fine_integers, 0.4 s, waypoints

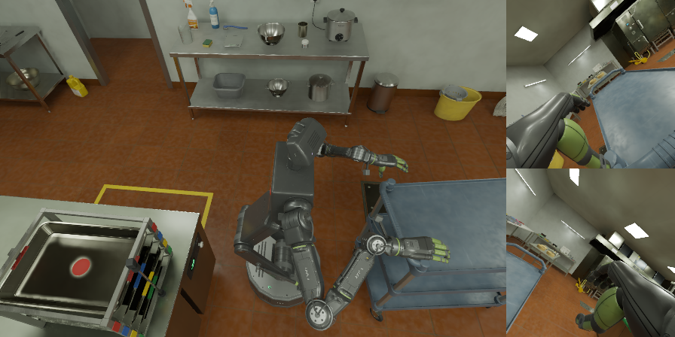R 504 -299 418, 71 0 -71, 71 0 71, 62, tips 15 9 124, 21 86 125, 4 86 125, -13 86 121, -28 88 109. L 522 200 231, 54 0 -84, -84 2 -54, 96, tips 15 12 123, 21 -106 124, 4 -106 125, -13 -107 122, -28 -105 102. Base. Camera -7 -764 1406, -12 62 -78, 99 12 -5
50373,-29864,41786,17622,17624,7311,6201,1498,870,12403,2144,8565,12534,391,8578,12523,-1266,8615,12129,-2752,8827,10922,52246,20012,23095,-18829,19127,-5520,9600,1488,1181,12268,2119,-10589,12402,375,-10631,12499,-1256,-10712,12169,-2825,-10476,10199,0,0,0

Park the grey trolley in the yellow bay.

50338,-30013,41775,17613,17603,7318,6232,1508,847,12401,2141,8582,12534,394,8594,12525,-1263,8631,12130,-2752,8822,10924,52215,19911,23132,-18817,19114,-5516,9600,1518,1226,12251,2094,-10582,12409,380,-10614,12501,-1263,-10649,12118,-2797,-10544,10166,2458,-3803,1240
